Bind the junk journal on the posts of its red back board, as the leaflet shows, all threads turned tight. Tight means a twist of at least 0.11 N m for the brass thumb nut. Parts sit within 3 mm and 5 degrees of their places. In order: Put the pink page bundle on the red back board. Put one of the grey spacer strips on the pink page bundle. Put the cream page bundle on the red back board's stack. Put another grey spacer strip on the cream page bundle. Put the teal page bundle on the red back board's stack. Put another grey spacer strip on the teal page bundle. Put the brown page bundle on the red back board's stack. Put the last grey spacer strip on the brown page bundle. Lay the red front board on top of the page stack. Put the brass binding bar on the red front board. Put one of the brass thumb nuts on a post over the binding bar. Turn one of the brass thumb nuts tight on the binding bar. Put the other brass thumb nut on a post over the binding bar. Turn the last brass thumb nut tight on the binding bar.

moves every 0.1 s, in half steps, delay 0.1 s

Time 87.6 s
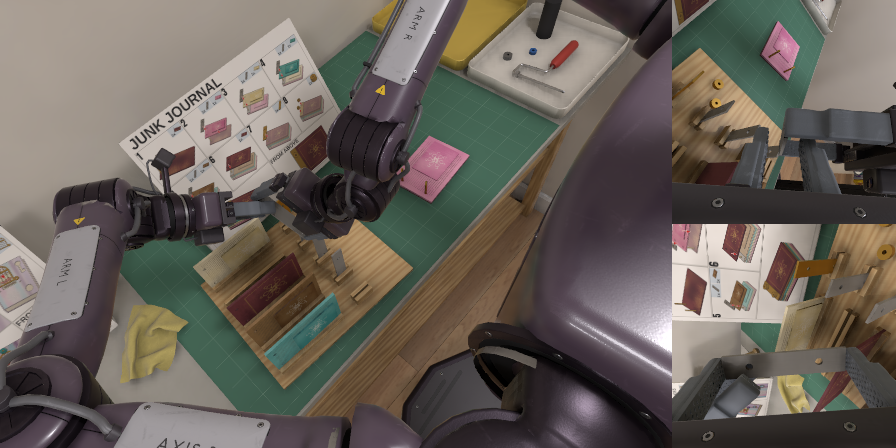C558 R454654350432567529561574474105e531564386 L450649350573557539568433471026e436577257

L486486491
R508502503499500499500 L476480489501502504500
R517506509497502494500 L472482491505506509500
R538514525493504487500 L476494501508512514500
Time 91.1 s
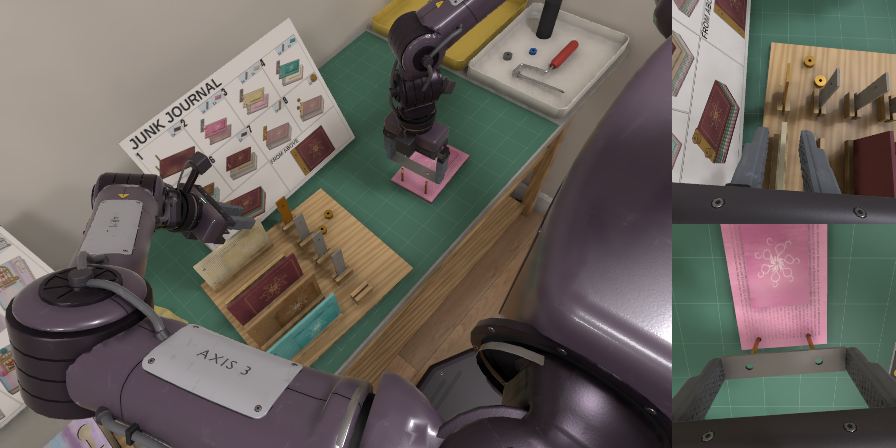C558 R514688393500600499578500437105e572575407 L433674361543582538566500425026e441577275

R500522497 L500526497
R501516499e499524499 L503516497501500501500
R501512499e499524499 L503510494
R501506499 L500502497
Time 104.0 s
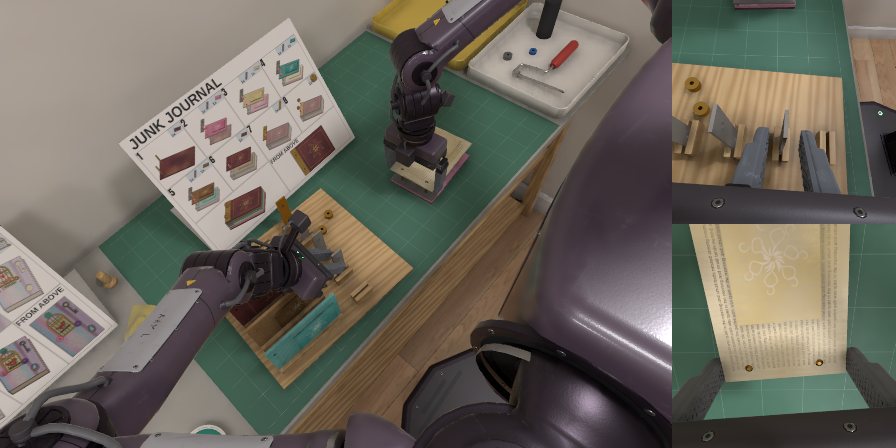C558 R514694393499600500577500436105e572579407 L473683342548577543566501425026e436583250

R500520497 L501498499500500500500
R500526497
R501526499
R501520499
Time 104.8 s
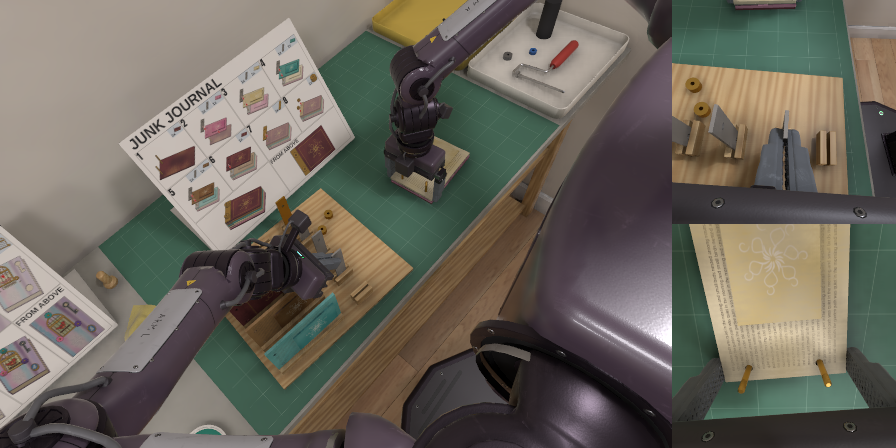C558 R514702393500600499577500436109e570585406 L473683342548577543566500425002e436583250

hold
R501496499
R501488499 L500490497
R501476499 L500478497
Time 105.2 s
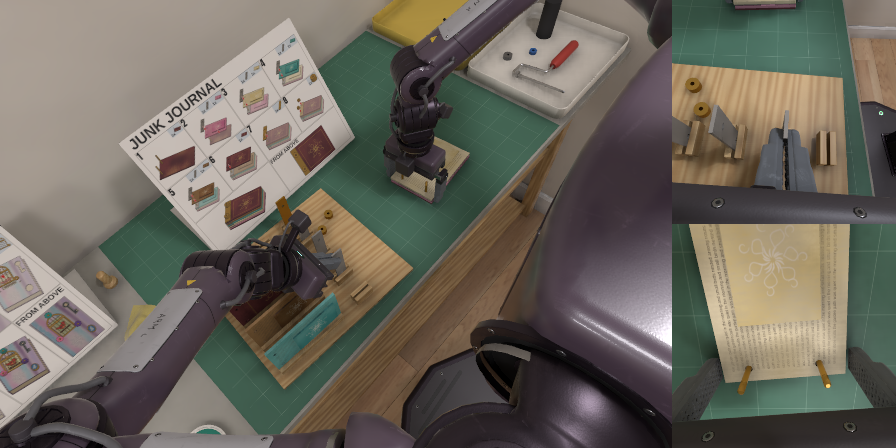C558 R514701393500600499577500436110e571584406 L473682342548577543566500425002e436583250

R501450499 L501456499
R500426494 L501436499
R491416484504498504500 L503418497
R478418471508494512500 L503408497
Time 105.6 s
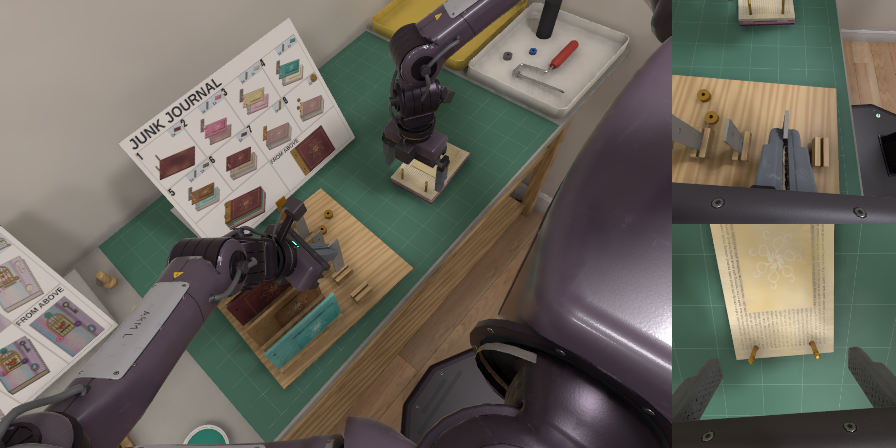C558 R513687392498600501577502437110e575578407 L473669342548577543566501425002e435577246

R462426454512492519500 L499410499497498497500
R448434439514492523500 L493420501496496493500
R442438433516490526500 L484448504490492487500
R441440432518490527500e456480495 L476472506488488481500
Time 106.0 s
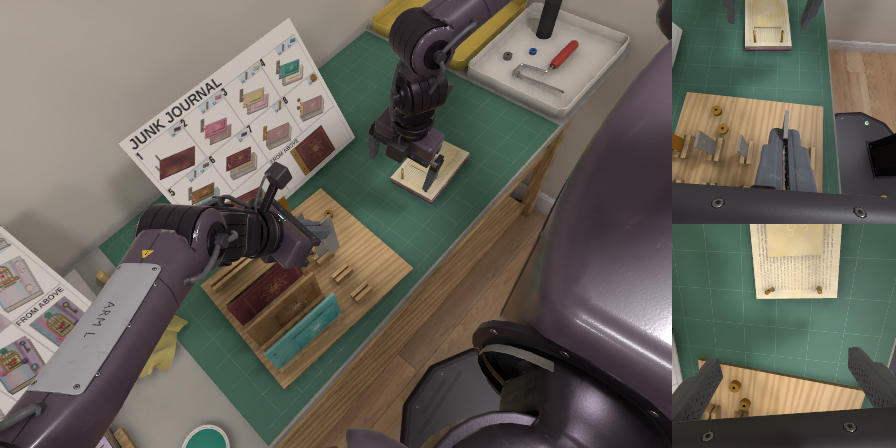C558 R504673382484598509579519442110e575574407 L472653342549576542568497427002e435571242

R441440432516490529500 L473488509484486477500
R442438431516490529500 L470494509482484475500e499504525
R444438429518490527500 L470494509482484475500e497504525
R444436429518490527500 L470494509484482477500e499508523
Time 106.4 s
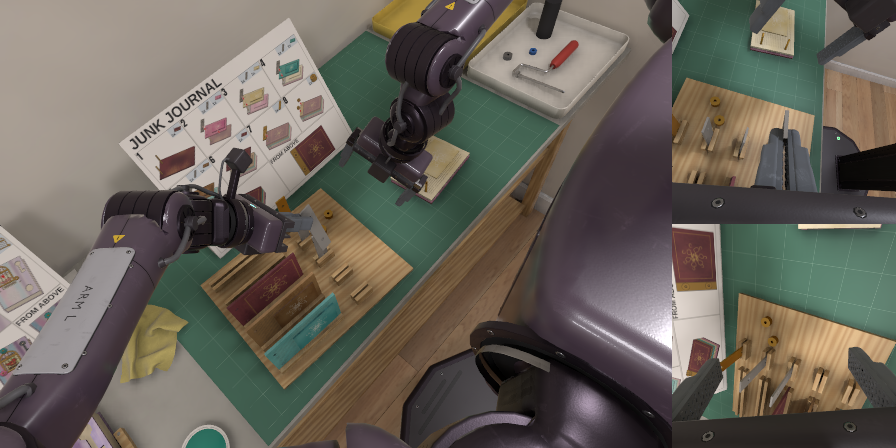C558 R489658365459589521576545454110e560568404 L464651345559571539574472438002e435571246

R444436429516490529500 L471496511484482477500
R444438429516490529500 L470494512482484475500
R442442433518490527500e410462442 L470494512482484475500
R442452442515490524500e415444431 L470494512482482475500
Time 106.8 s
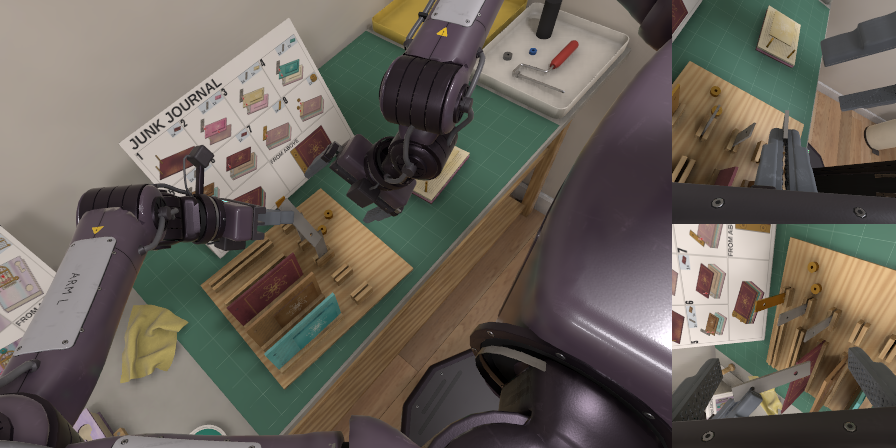C558 R476645350440575527567566467110e541562394 L457650347567564537574451454002e436573251

R443482466511494517500e442468448 L471494511484484477500
R445510489507496510500e471502475 L474496511484486480500
R460522505503498506500 L483496511488488484500
R477522511 L491496508493492490500
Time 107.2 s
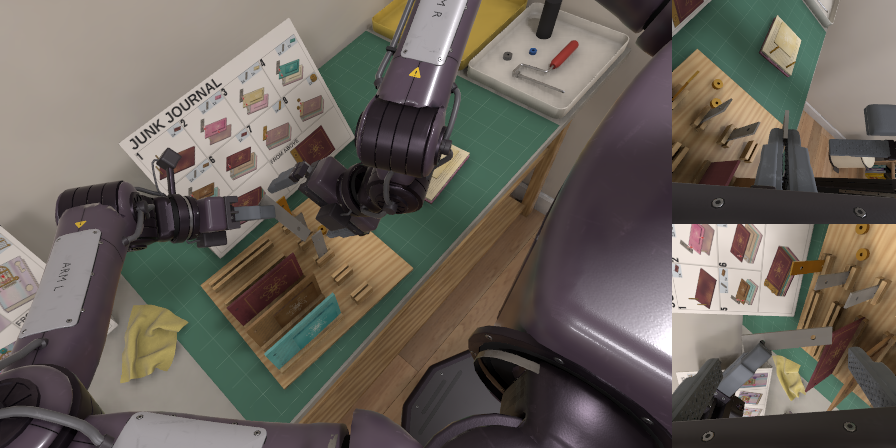C558 R463645345432567530562574473110e532559386 L451649349572557538569434468002e436576256

R490512507
hold
L503498497500500500500
hold
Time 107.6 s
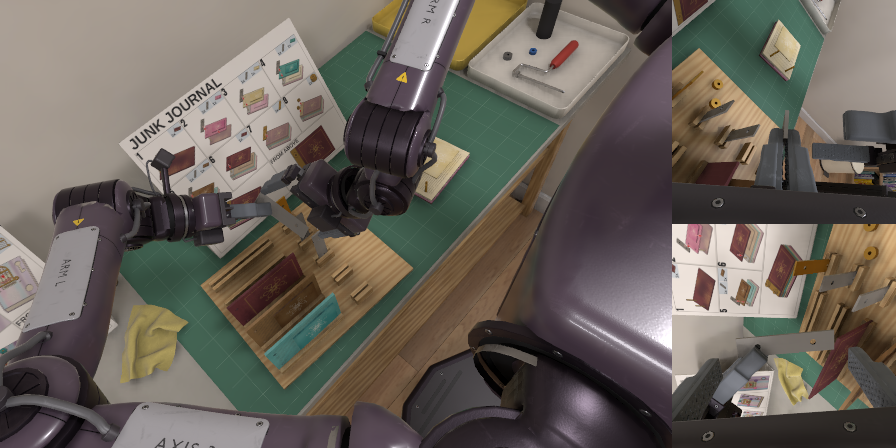C558 R462646346432567529562574473110e532560386 L450649350573556539568433470002e436576257

hold
hold
hold
R506498500 L506498500
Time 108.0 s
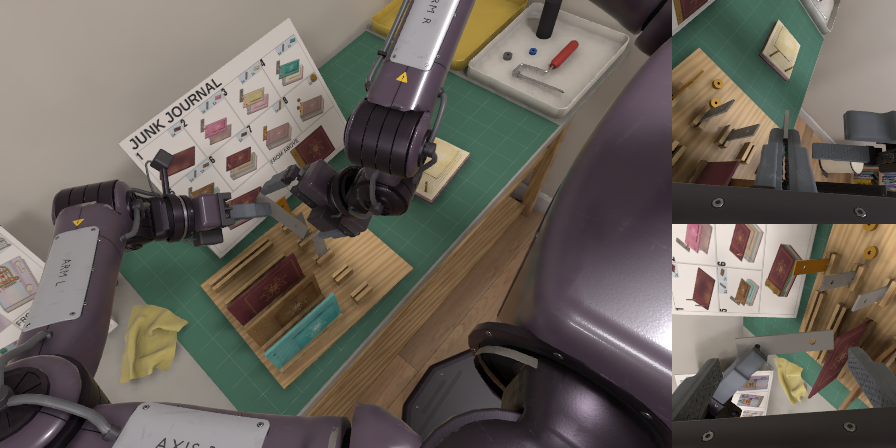C558 R462647346432567529562574473110e532560386 L450649350573556538568433470002e436576257

R507498499 L506498500
hold
hold
L504500502
hold
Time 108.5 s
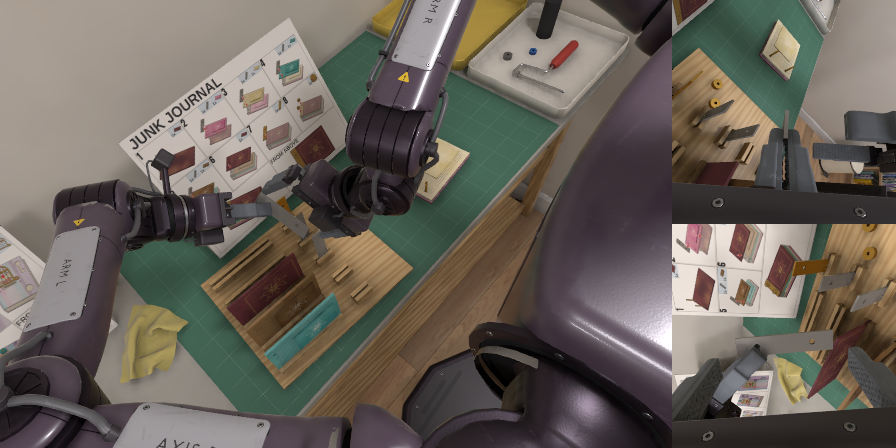C558 R462646346432567529562574473110e532560387 L450649350573556538568433470002e436576257

R501502501
R497506503
R491510505
R486516508503500500500
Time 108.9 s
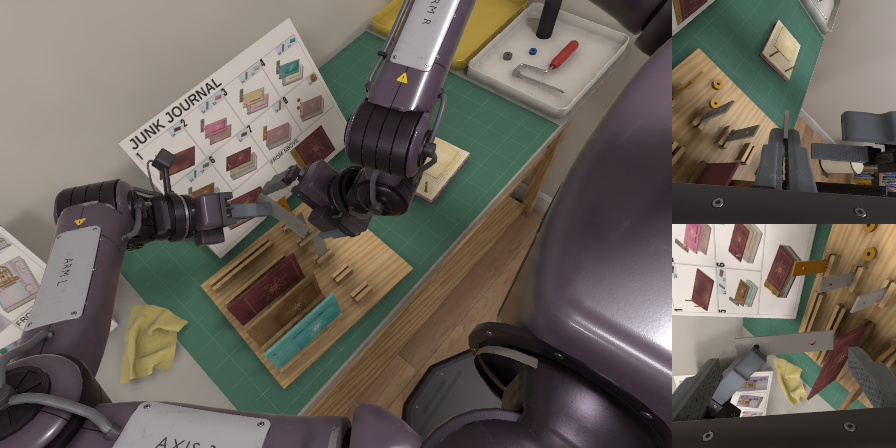C558 R461648347432567529562574473110e532561387 L450649350573556538568433470002e436577257

R481520509
R483520508
R487516507
R491512505
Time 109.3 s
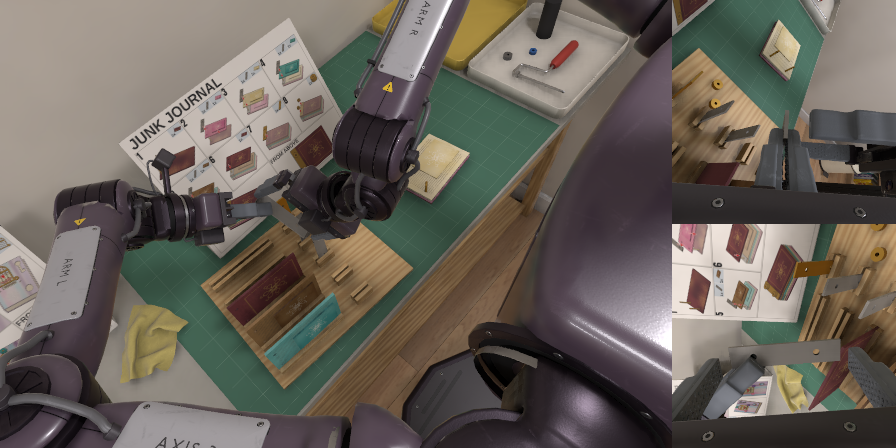C558 R457652349432567530562574474110e531563386 L450649350573556538568433470002e436577257

R493508504
R496504501
R499502501
hold
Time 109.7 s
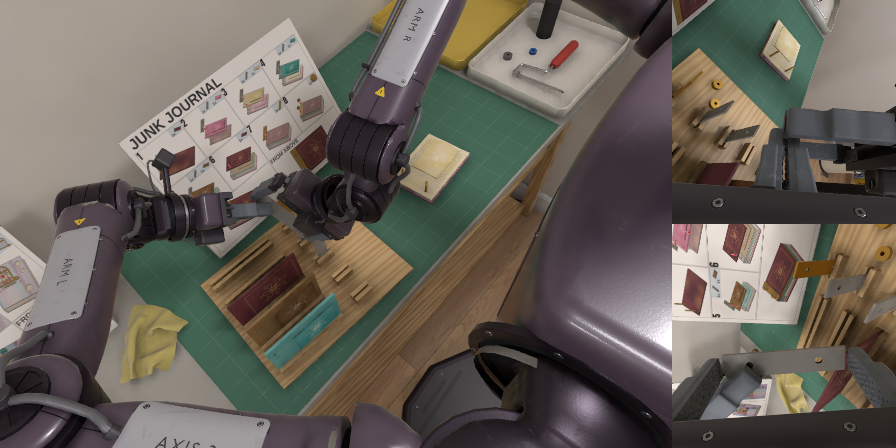C558 R455654350432567530562574474110e531564386 L450649350573556538568433470002e436577257

hold
R506498500500500500480
hold
R503498500
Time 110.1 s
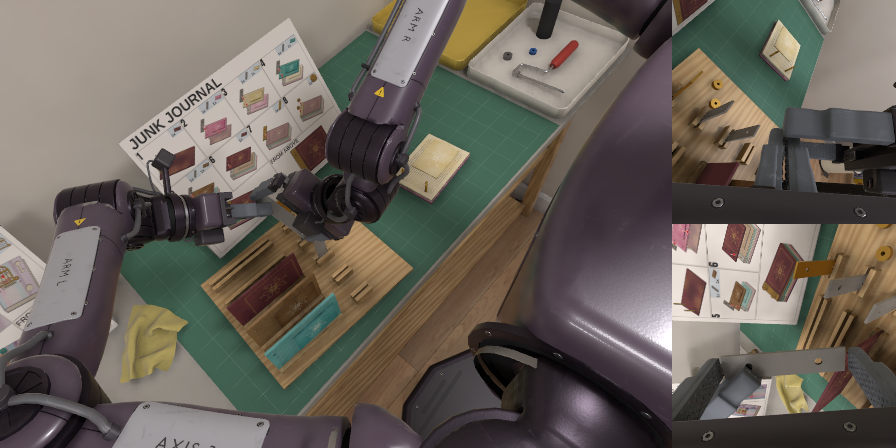C558 R455654350432567530562574474110e531564386 L450649350573556538568433470002e436577257

hold
hold
hold
hold
hold
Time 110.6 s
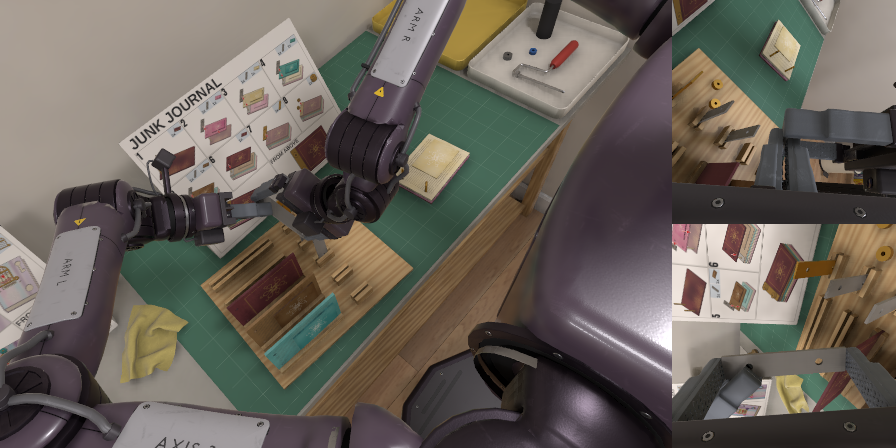C558 R455654350432567530562574474105e531564386 L450649350573556538568433470002e436577257

L503498500499500501524
hold
L504498499500500500500
hold
hold
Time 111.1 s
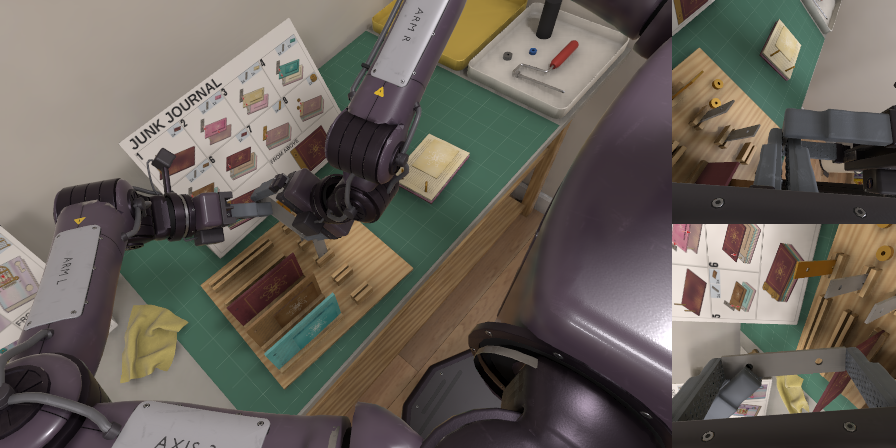C558 R455654350432567530562574474105e531564386 L450649350573557538568433470017e436576257

L503498500
L501496499
L496492496
L489488491
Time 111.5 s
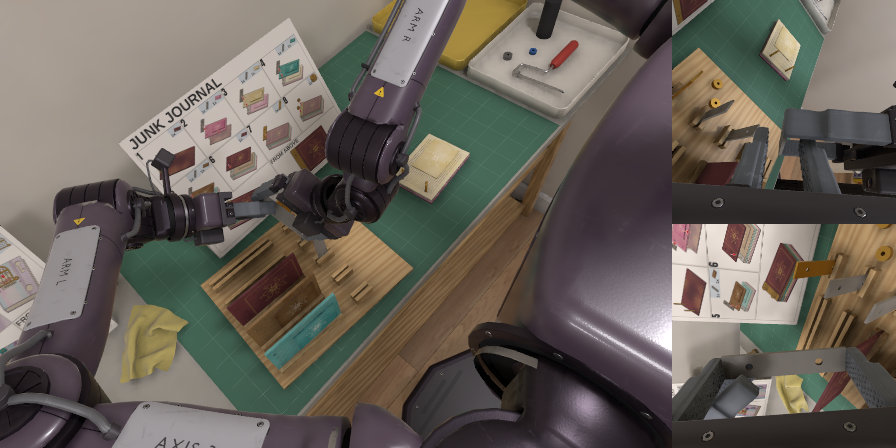C558 R455654350432567530562574474105e531564386 L450649350573557538568433470026e436576257

R508500503499502499500 L483484483501502504500
R518504510497502494500 L485486473504506507500
R538514525492504488500 L504502466508510514500
R558524541488508481500 L525520462512514522500
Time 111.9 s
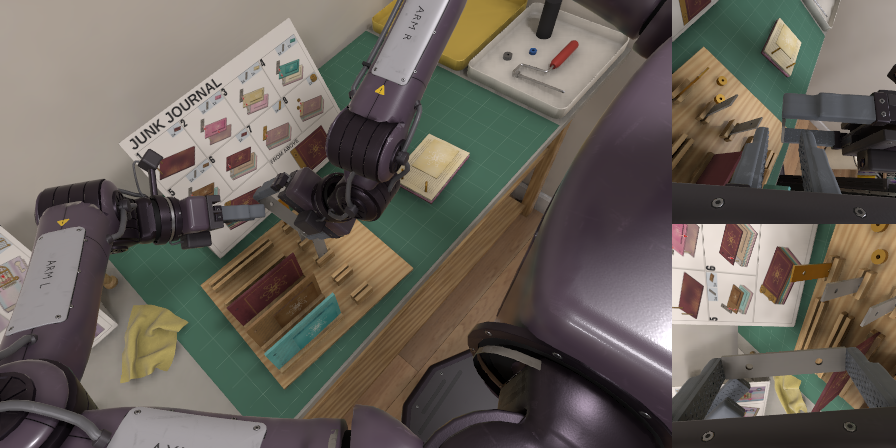C558 R457655352435570530564571472105e534564388 L446646345572559538570436467026e436572253

R575530553485510476500 L534528463513516526500
R582532560482510473500 L538532464513518526500
R583534562481510471500 L539534463513518526500
R585536560481510471500 L539534463516518526500
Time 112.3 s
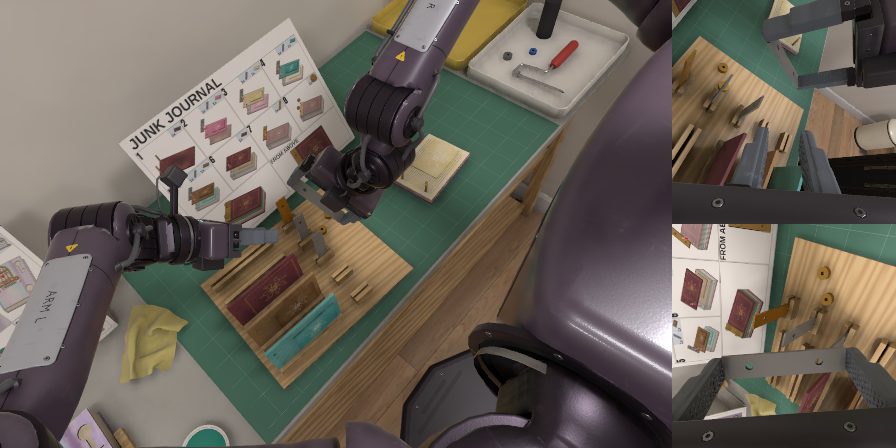C558 R473662364451584524573554459105e548563398 L453653337564568536575455452026e435571244

R585534560482510473500 L538534461513518526500
R583534559484510471500e560498523 L538534461513518526500
R583532559484510471500e556502518 L538534461515518527500
R583532559482512470500e560526520 L536534463516518526500
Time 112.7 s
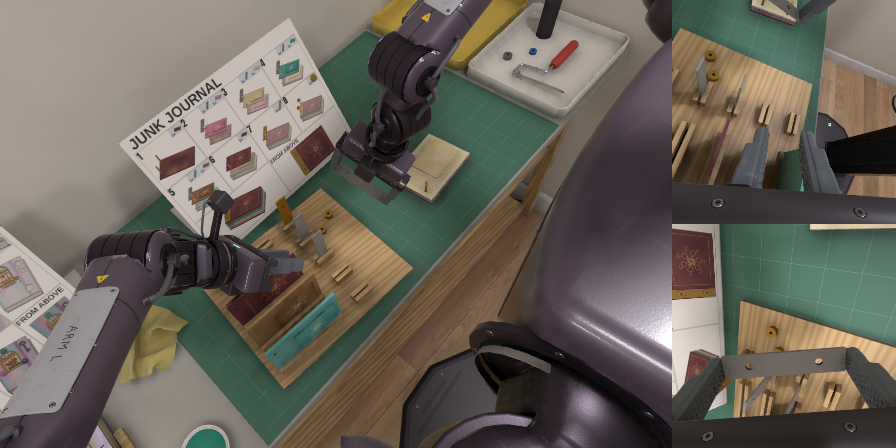C558 R489669375470594516579534449105e560563403 L460660330556575535574473439026e436571238

R585532557481512471500e560532517 L535532464515516524500
R581532556484510474500e549532511 L533530468512516522500
R568536546486508477500e531530506 L526520475508512517500
R549538534489506483500 L515512483505508511500
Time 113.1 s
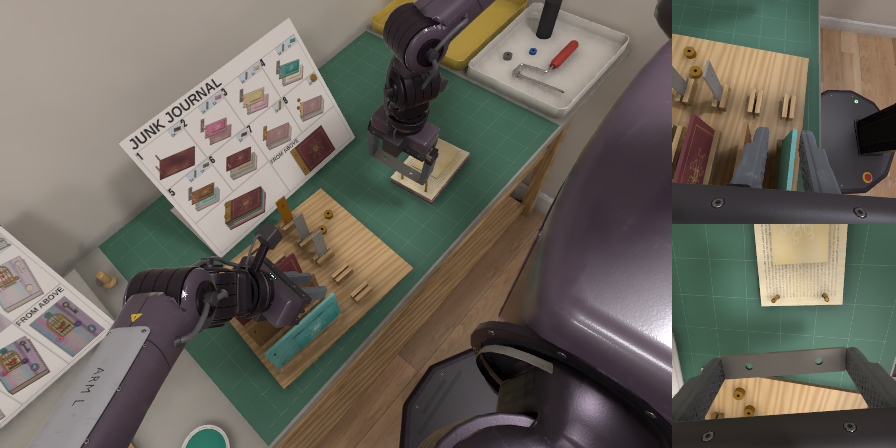C558 R507677388491600505579510439105e573569407 L468668322546581537569494428026e437572231

R526530519496504490500 L506506492
R510520504
R503510497500500500500
R501502499
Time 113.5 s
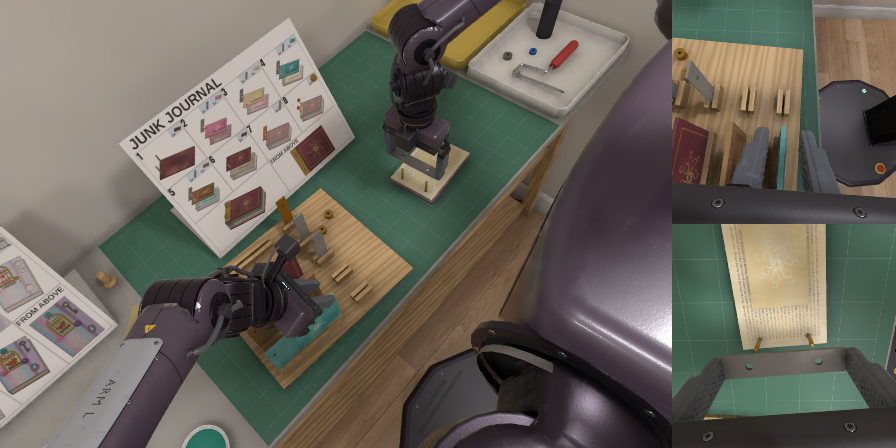C558 R514684393500600500577500436105e574573407 L470670321543582538566500425026e437572229

hold
hold
L501498499
hold
R499498499 L500498497
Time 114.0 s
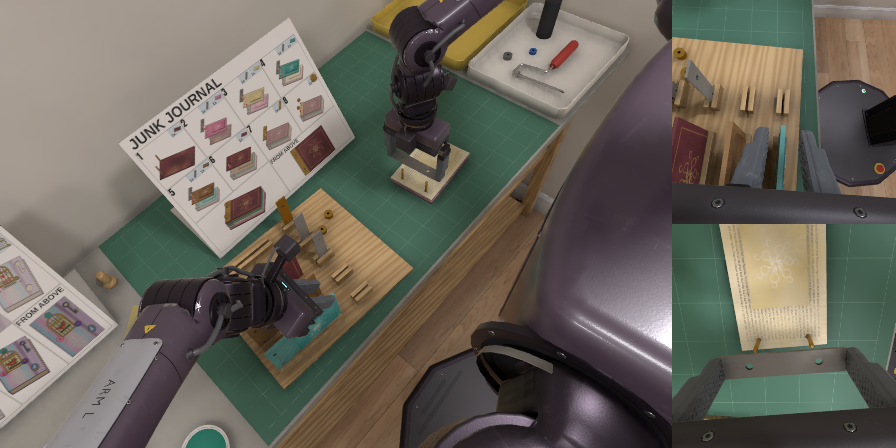C558 R514684393500600499577500436105e575573407 L470669320543582538566499425026e437572229

L499500496
R500498497
hold
hold
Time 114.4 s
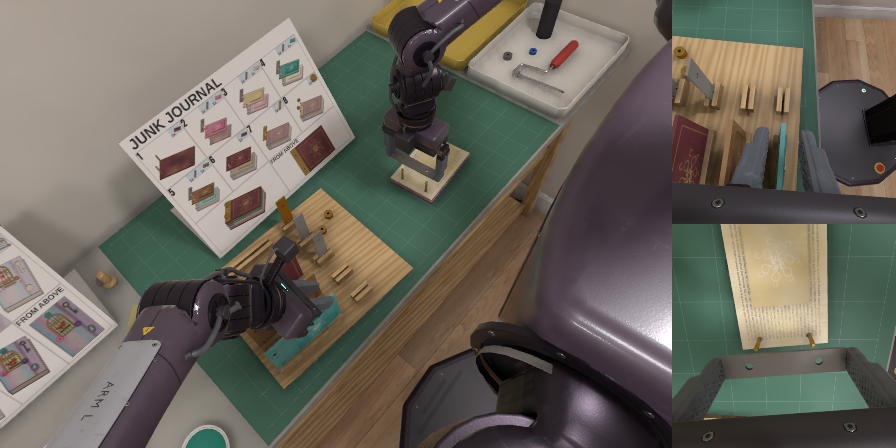C558 R514684393500600500577500436105e574573407 L469670320543582538566499425026e437572229

hold
R501506499 L501504499
R501512499 L501514499
R501522499 L503526500501500501500
R501530499 L503532500
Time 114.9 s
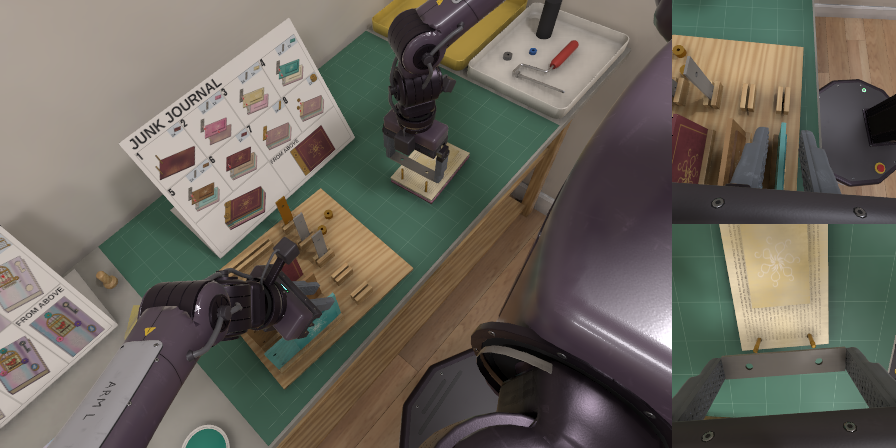C558 R513686393500600500577500436105e573575407 L469672320543582538566500425026e437574230

R501528499 L501532499
R501522499 L501526499
R501516499 L503516500
R503512497 L503510497
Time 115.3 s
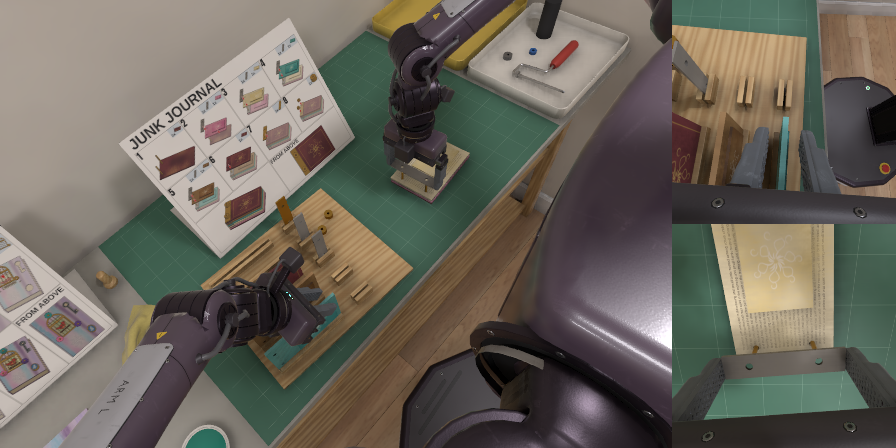C558 R513692393500600500577500436105e572577407 L469678320543582538566500425026e437576232

R503508497e499516499
R501504499e501520499
hold
hold
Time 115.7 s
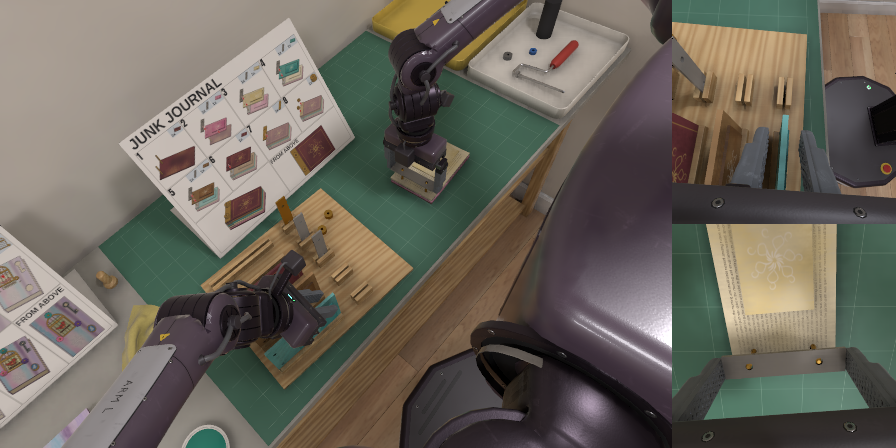C558 R514694393500600500577500436105e572580407 L470679320543582538566500425026e437576233

L500498500
hold
R501500499 L501498499500500500474
R501504499
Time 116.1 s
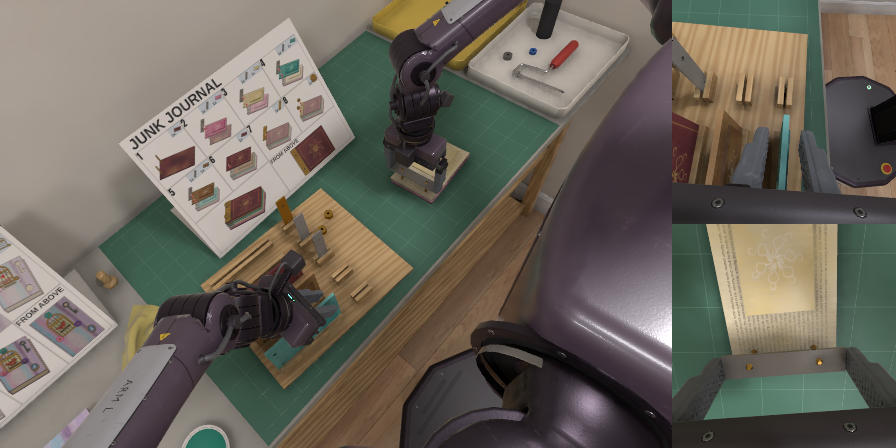C558 R513694393500600500577500436105e572580407 L469679320543582538566500425026e436576233

R501510499
R501518499
R501522499
R501520499
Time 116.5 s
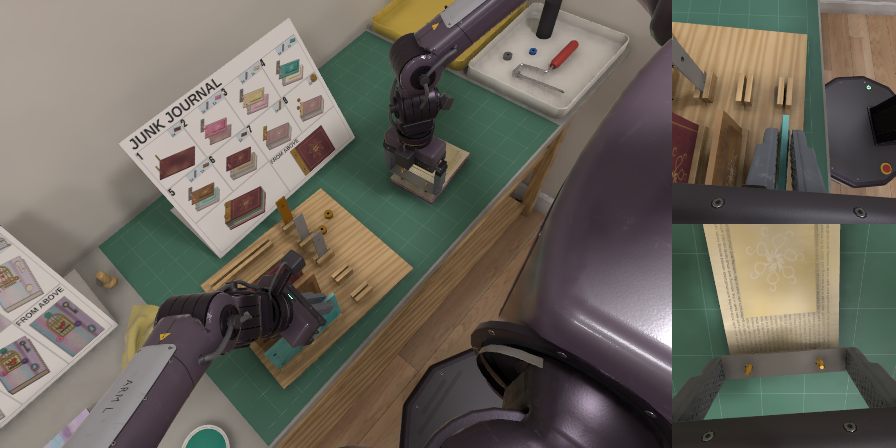C558 R513697393500600499577500436105e571582406 L470679320543582538566500425005e437576233

R501516499
R501510499
R501506499500500500510
hold
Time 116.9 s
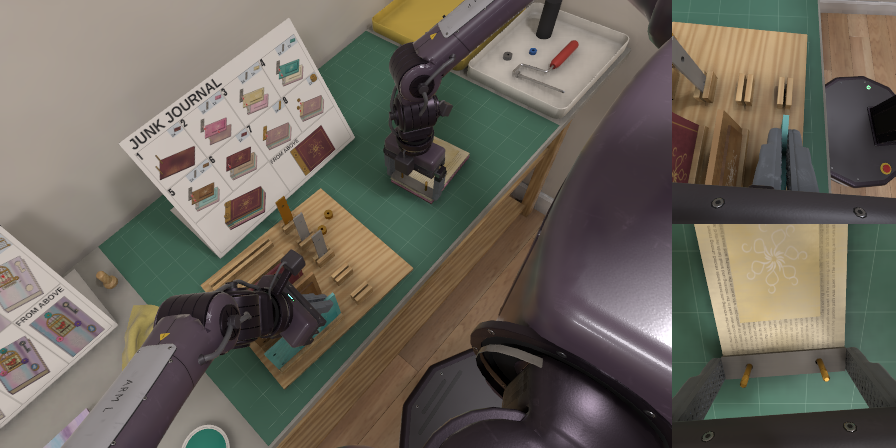C558 R513700393500600500577500436105e570583406 L469679320543582538566500425004e437576233

hold
hold
L501498499
L501490499
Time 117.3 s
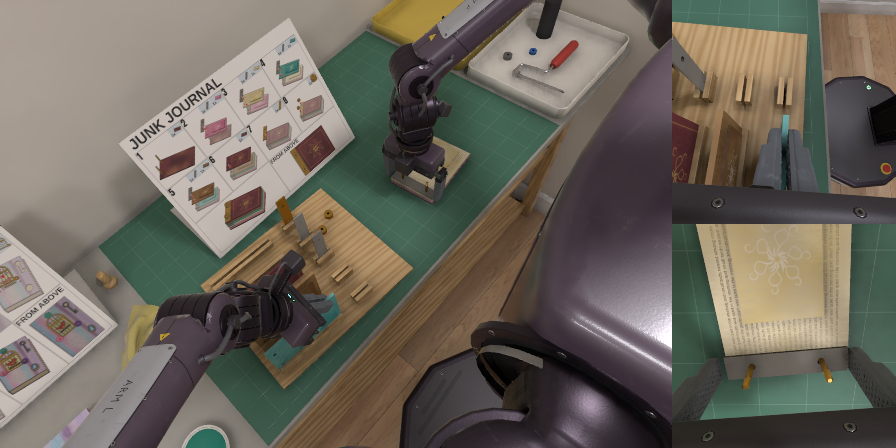C558 R513701393500600499577500436110e570584406 L469679320543582538566500425004e437576233

R504498499 L501478499
R504490499 L501456499
R501478499 L501436499
R500452500 L504418499
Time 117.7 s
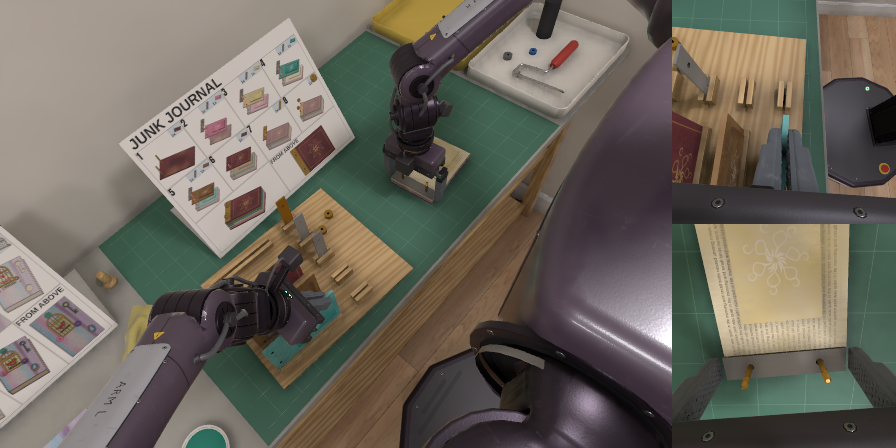C558 R514700393500600499577499436110e570583406 L469674320543582538566500425004e437574230

R497428497501498501500 L503408500
R488418484506496506500 L500410506497498497500
R475420468508496512500 L500420517494496494500
R460428452511494520500 L496448540492492488500
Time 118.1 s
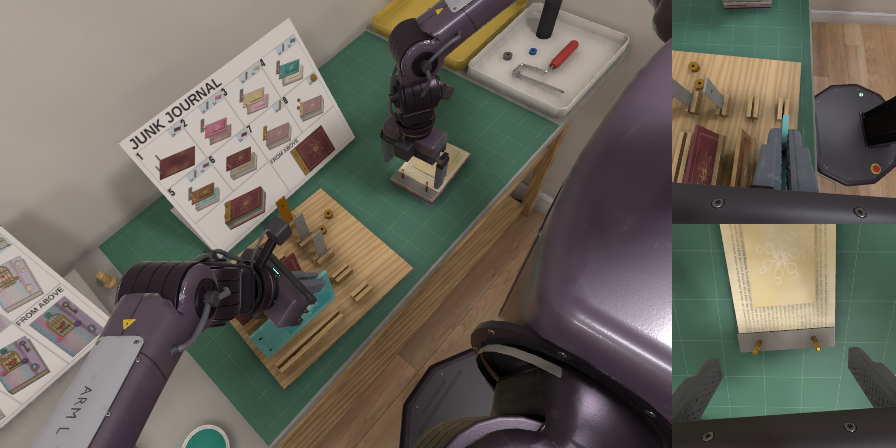C558 R512686391498600501578503438110e574577407 L469655321543582538567499426004e439568224

R449436441515492524500 L491472563488488481500
R442442436516490526500 L488488577484486477500
R441442435518490527500e458482493 L488496583484484477500
R442440431516490529500e449476490 L491498583484482477500
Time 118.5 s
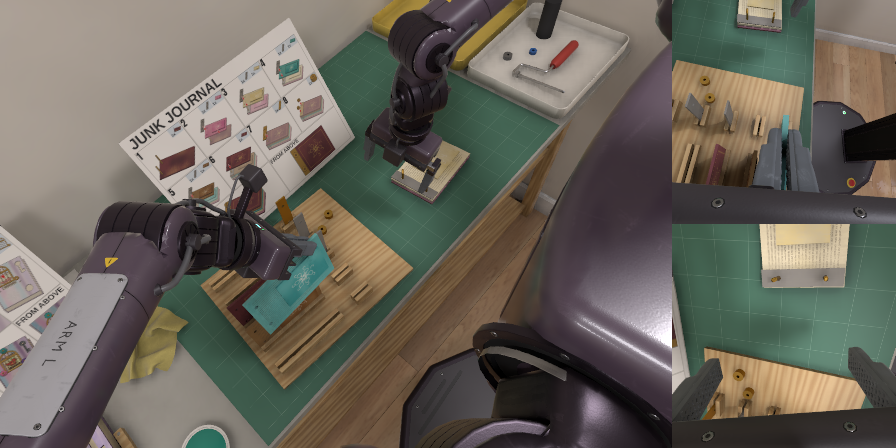C558 R500670378478597513579526445110e570571406 L467648336552579533572480434004e436566242

R444436429516490529500 L491494580484482477500
R444436429518490527500 L491494580484482477500
R444438429518490527500 L488496583484482477500
R444438429516490529500 L488496583482482475500
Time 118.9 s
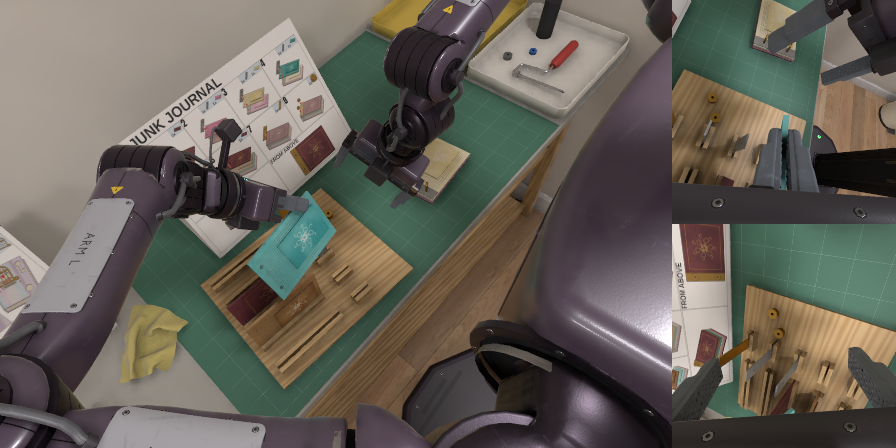C558 R487656363456587522575549456110e555566402 L464647355562572531575459448004e437570262

R444438432516490529500 L488496583482482475500
R444442435516490526500e414464444 L488496580484484477500
R445454442515490524500e420456436 L491494575486484480500
R443482466511494517500e450478456 L494494555489488486500
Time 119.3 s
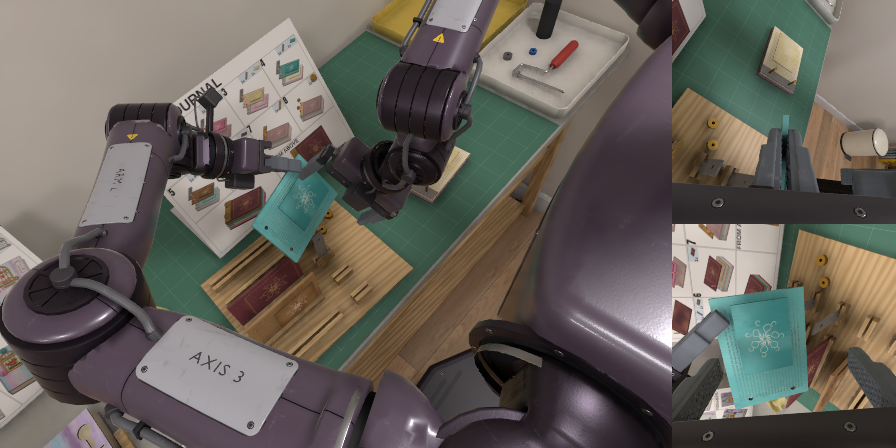C558 R475645350440575527567566467110e541562394 L462647371570565530571440462004e443574279

R445512489507496510500e475514482 L496496531495492491500
R458522502e494532503 L498498516497496497500
R474522508e505530511
R490512507
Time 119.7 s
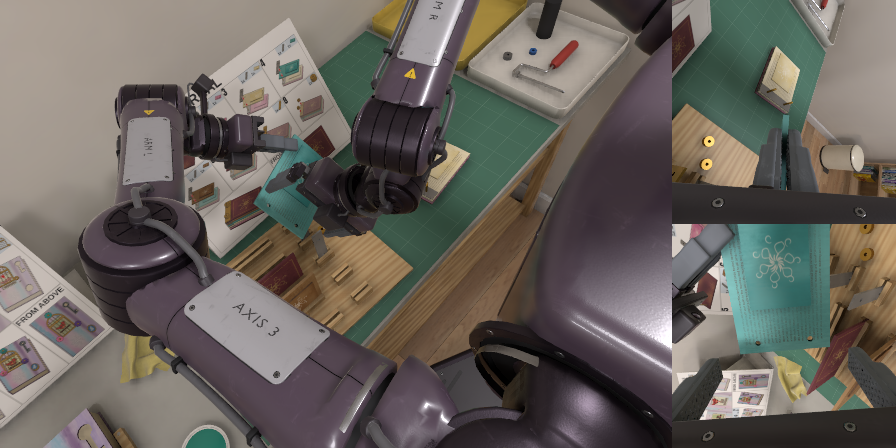C558 R462646346432567529562574473110e533563388 L460646380573561530568433470004e450577290

L504496496
hold
hold
hold
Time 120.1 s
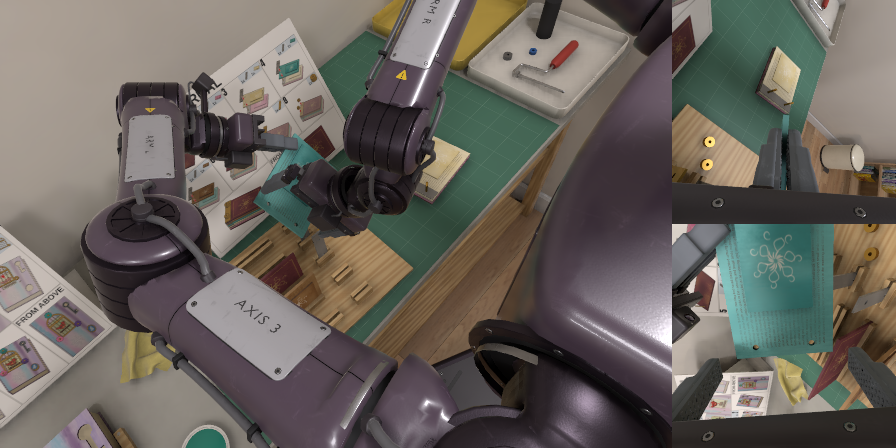C558 R462647347432567529562574473110e533564388 L460646380573561530568433470004e450576290

hold
L503500497
L504500496
hold
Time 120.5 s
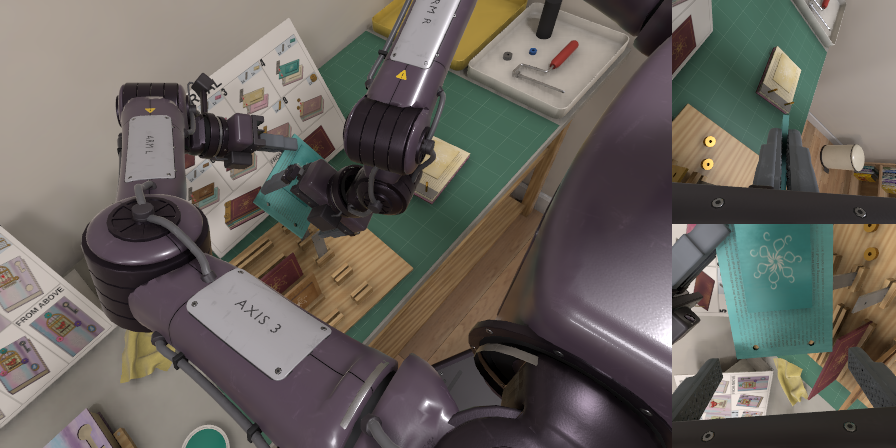C558 R462647347432567529562574473110e533564388 L460646380573561530568433470004e450577290

hold
hold
R499504499
R493508501
R486514505501500501500
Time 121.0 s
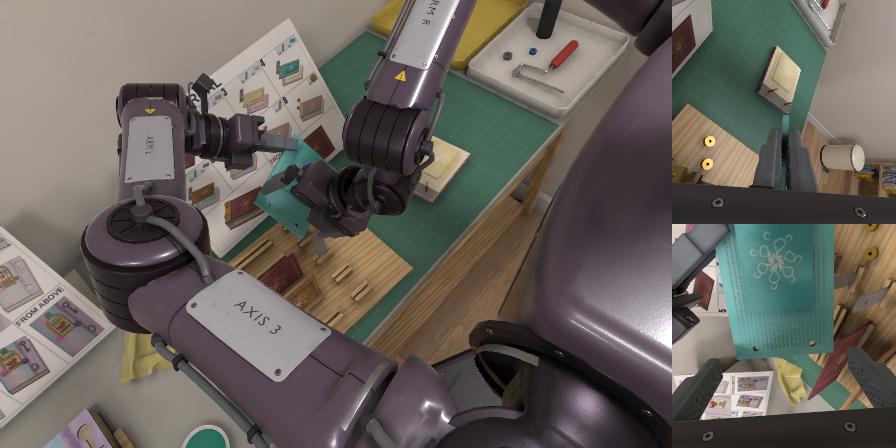C558 R461648347432567529562574473110e533564388 L460646380573561530568433470004e450577290

R480520508
R481522509
R484516507
R487512504
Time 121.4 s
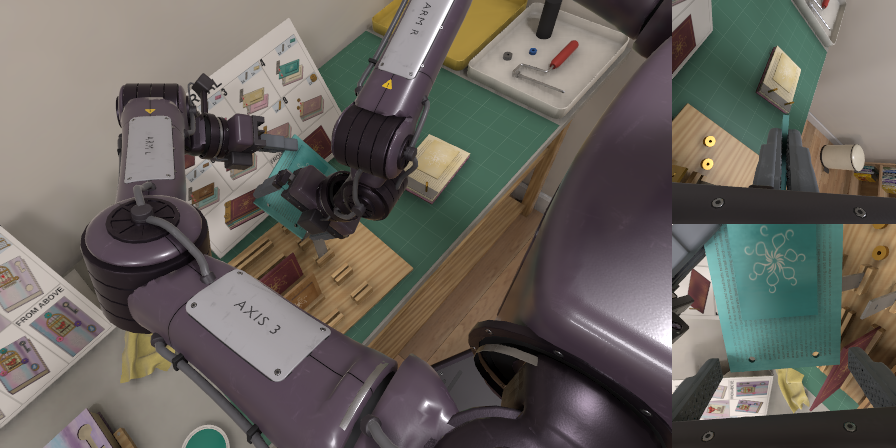C558 R456652349432567530561574473110e533566388 L460646380573561530568433470004e450577290

R490510504500502500500
R494508503
R497504500
hold
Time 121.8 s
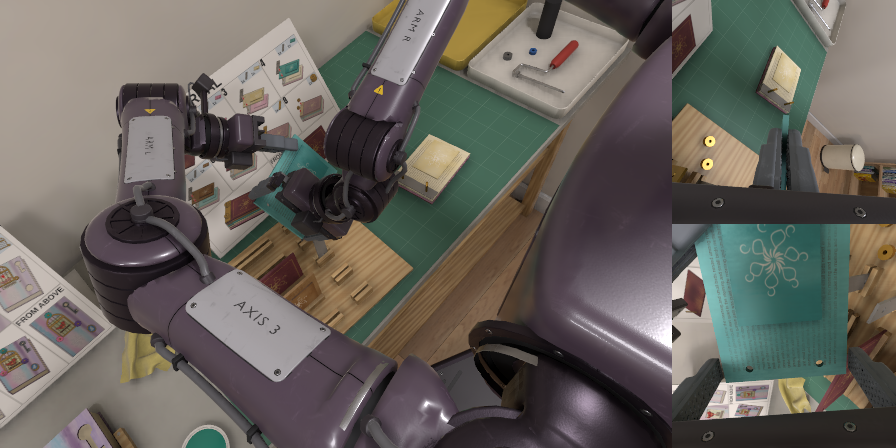C558 R454654350432567530561574473110e532567387 L460646380573561530568433470004e450577290

hold
R503498497500500500480
hold
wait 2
L503498497500500500522
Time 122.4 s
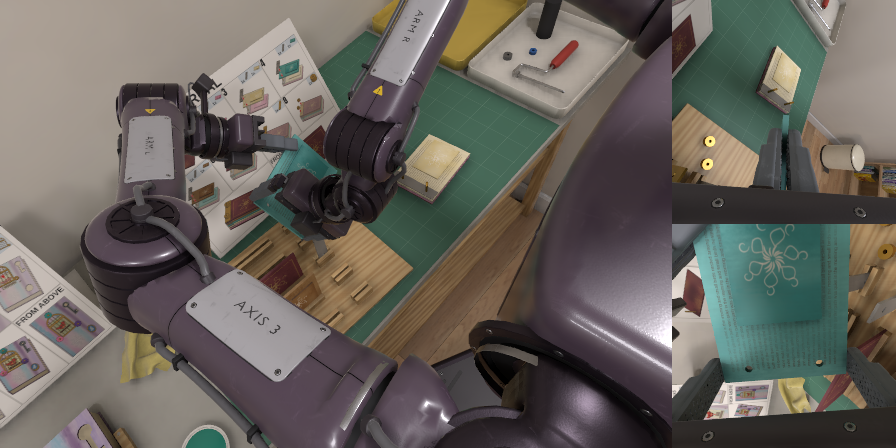C558 R454655350432567530561574473105e532567387 L460646380573561530568433470004e450577290

hold
hold
hold
hold
hold
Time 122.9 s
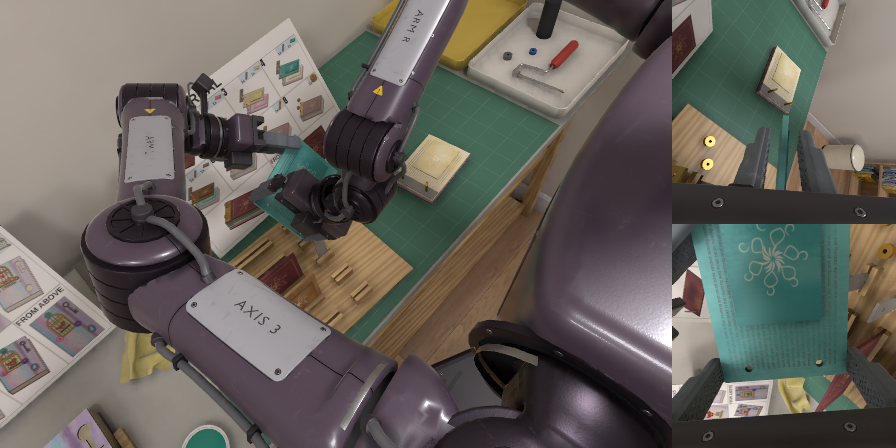C558 R454655350432567530561574473105e532567387 L460646380573561530568433470026e450577290

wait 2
R503500500
R508502503499500499500
R517504509497502497500
R538512525495504489500 L497492494
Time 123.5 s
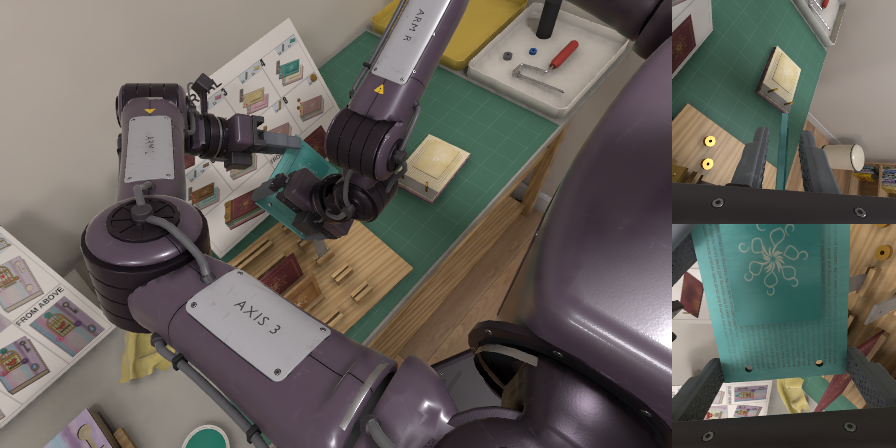C558 R455655351433568530562573472105e533567388 L460646380573561530568433470026e450577290

R558524541489506480500 L488486490
R572530553484508474500 L481484483503500503500
R581532559482510473500 L479486475506504506500
R585534557484510471500 L490502469511508512500
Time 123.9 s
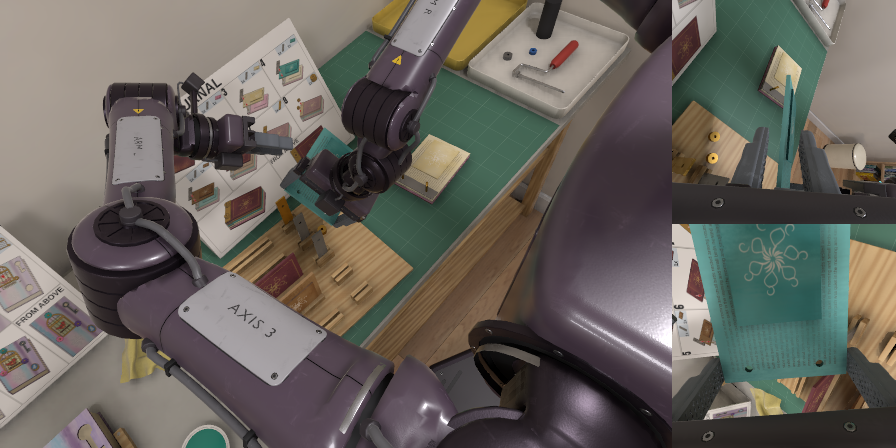C558 R470662362448582525572557460105e545566397 L456643377572562531569435468026e448574287

R585534557484510471500 L504522463517512517500
R585534557482512470500 L512534461519514520500
R583532559482512470500 L515538461519516520500
R583532559484510471500e555502517 L515538461521516522500
